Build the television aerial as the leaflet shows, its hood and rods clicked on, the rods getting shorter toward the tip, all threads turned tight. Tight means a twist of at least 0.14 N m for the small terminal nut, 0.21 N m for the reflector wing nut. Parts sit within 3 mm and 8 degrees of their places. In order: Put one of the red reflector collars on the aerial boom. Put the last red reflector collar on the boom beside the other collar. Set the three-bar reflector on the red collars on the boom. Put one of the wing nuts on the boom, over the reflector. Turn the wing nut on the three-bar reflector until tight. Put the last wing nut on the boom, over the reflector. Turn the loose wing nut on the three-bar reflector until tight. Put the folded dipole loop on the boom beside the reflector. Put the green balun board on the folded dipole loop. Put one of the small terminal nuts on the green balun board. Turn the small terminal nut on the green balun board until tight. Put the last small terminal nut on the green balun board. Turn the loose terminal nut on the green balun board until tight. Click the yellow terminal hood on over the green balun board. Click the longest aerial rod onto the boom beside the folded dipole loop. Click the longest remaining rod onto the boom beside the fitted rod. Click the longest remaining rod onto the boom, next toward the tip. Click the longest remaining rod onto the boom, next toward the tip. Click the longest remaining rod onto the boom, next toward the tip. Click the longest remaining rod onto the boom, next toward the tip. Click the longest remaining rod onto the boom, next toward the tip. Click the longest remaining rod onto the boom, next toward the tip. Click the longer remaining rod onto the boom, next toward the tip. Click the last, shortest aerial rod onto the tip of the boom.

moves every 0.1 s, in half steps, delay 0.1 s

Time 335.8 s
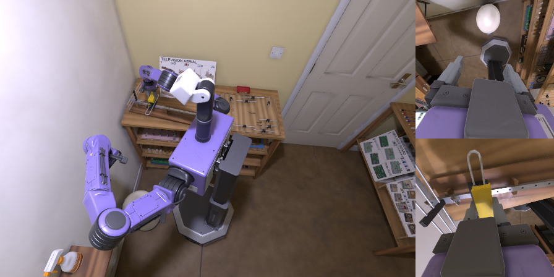C556 R415773513501600500598499479035e459681453 L402730354500600500541500591094e436663278

R486524500500502500500
R494512500
hold
hold
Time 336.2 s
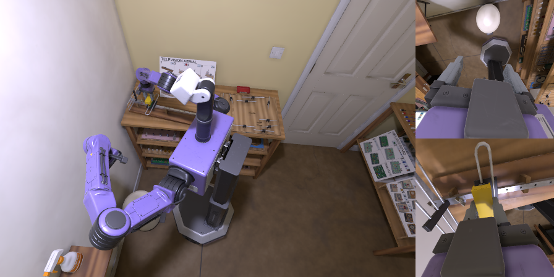C556 R410777513500600500597500478035e458685455 L402730354500600500541500591094e436663278

hold
R500506500
R500510500
R500514500
R500514500
